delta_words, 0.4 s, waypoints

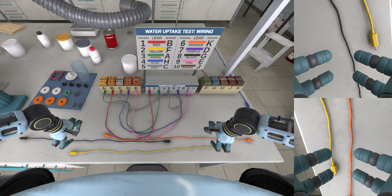R 326 579 151, 1 100 0, 7 0 100, 28, tips 19 -22 109, 19 22 109, -19 22 109, -19 -22 109. L -360 583 165, 0 100 0, -32 1 -95, 28, tips 19 22 109, 19 -22 109, -19 -22 109, -19 23 109. Base. Head 0 56. Camera 644, 0 83 56, 100 0 0

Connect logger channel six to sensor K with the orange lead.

R right 2 down 1 tipaway 0t500500500i500500500m500500500r500500500 L right 2 up 1 tipaway 0t500500500i500500500m500501500r500499500 B500400499 E500499
